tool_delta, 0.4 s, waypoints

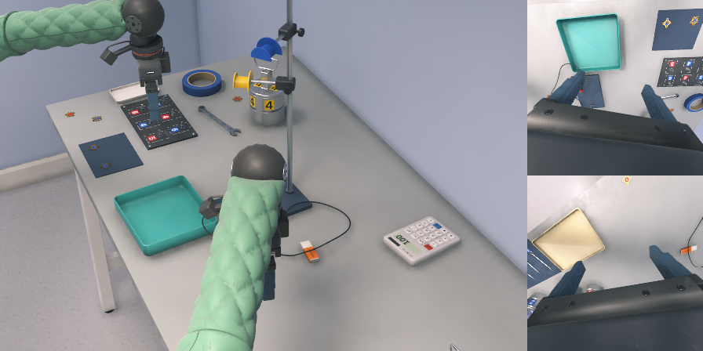R -23 992 1041, 0 100 0, -18 0 98, 110. L -262 975 1557, 0 100 0, -18 0 98, 97. Camera 2044, -1 60 80, 100 2 0

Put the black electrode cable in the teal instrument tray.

R499500501500500500500 L455408544500500500481
